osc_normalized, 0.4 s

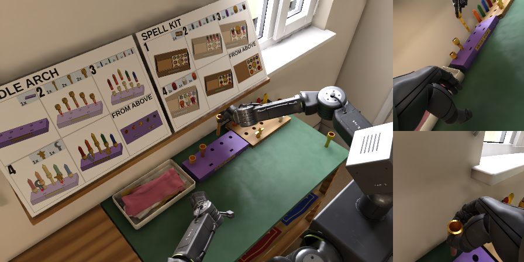R 702 -123 148, 52 33 -79, 54 -84 0, 22, tips 13 22 104, 20 57 105, 6 57 105, -8 36 47, -18 35 43. L 467 187 69, 15 -8 -99, -88 45 -17, 38, tips 13 -14 105, 18 -64 105, 3 -64 105, -10 -65 102, -23 -67 92. Base. Camera 19 597 1091, 53 -45 -72, -65 -76 0

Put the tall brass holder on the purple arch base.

[-0.078, 0.106, 0.006, 0.003, 0.010, 0.254, 0.82, 0.000, 0.000, 0.000, 0.000, 0.000, 0.000, 0.000, 0.000, 0.000, 0.000, 0.000, 0.000, 0.000, 0.000, 0.000, 0.000, 0.000, 0.000, 0.000, 0.000, 0.000, 0.06, 0.000, 0.000, 0.000, 0.000, 0.000, 0.000, 0.000, 0.000, 0.000, 0.000, 0.000, 0.000, 0.000, 0.000, 0.000, 0.000, 0.000, 0.000]
